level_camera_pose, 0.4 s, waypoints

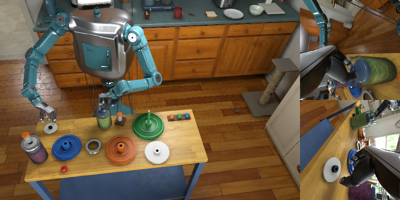R -603 1203 870, -8 86 -50, 99 0 -15, 34, tips 15 13 125, 15 80 126, 6 44 74. L -261 1117 917, -27 87 -42, 86 3 -50, 9, tips 15 -28 124, 16 -60 126, 7 -44 63. Base. Camera 1272, 2 75 67, 100 -3 0
R349801468492586450599500485034t500500500i500500500m500500500 L435779479473587458586503450009t500500500i500500500m500500500 B500500500

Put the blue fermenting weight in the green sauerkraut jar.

R349811467493586450599500485021t500508500i500491500 L435779479473587458586503449013t500503500i500498500
